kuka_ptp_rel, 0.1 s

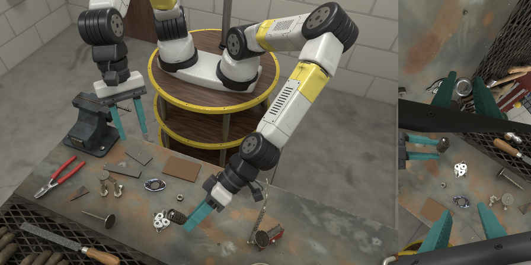R joints -28 23 -15 88 10 56 141, 646 23 1129, 22 25 -94, 74 -67 0, 45. L joints 51 45 46 99 4 16 59, 745 227 961, 60 -44 -67, 78 15 60, 30. Camera 1056 382 1722, -60 -26 -76, -40 92 0

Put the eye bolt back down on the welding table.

L: PTP_REL {A1 -5.21, A2 -0.65, A3 -6.04, A4 -2.50, A5 -1.45, A6 1.74, A7 2.92}
L: GRIP(0.1)
